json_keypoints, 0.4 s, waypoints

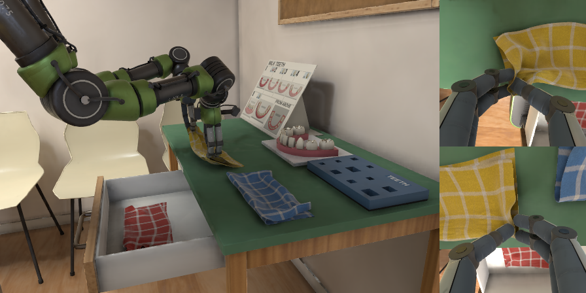R 562 71 837, 1 3 -100, 2 -100 -3, 0, tips 0 -7 142, 12 9 145, -12 10 145. L 553 297 857, 9 -1 -100, 2 -100 1, 0, tips 0 4 141, 12 -6 144, -12 -6 144. Base. Camera 333 -838 1147, 26 92 -30, 96 -28 -4
{"right": {"points": [560.4, 67.0, 957.1, 561.7, 80.9, 837.5, 562.1, 60.9, 836.9], "thumb": [0.0, -6.6, 142.1], "index": [11.5, 9.4, 144.8], "middle": [-11.5, 9.8, 144.9]}, "left": {"points": [542.8, 298.1, 976.5, 553.4, 287.0, 857.1, 553.0, 307.0, 856.9], "thumb": [0.0, 4.1, 141.2], "index": [11.5, -6.0, 144.0], "middle": [-11.5, -6.2, 143.9]}, "base": [0.0, 0.0, 0.000]}

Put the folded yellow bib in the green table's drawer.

{"right": {"points": [548.7, 64.4, 980.0, 551.4, 76.4, 860.2, 551.8, 56.3, 859.9], "thumb": [0.0, 6.6, 135.6], "index": [11.5, -3.4, 139.3], "middle": [-11.5, -3.1, 139.3]}, "left": {"points": [537.7, 295.7, 987.0, 550.4, 285.5, 867.7, 549.9, 305.5, 867.6], "thumb": [0.0, -7.2, 134.5], "index": [11.5, 4.9, 139.0], "middle": [-11.5, 4.6, 138.8]}, "base": [0.0, -0.1, 0.000]}
